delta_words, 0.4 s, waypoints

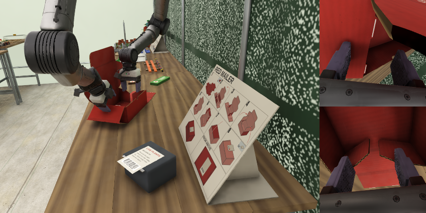R -164 391 1180, 0 100 -1, -95 0 31, 67. L -239 375 965, 20 77 60, 24 -64 74, 68. Base. Camera 1277, -2 39 92, 100 4 0

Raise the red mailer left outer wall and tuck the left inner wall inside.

R right 1 down 9 away 1 tipaway 0 open 2 L left 4 down 11 near 11 tipaway 1 close 48 B500500500
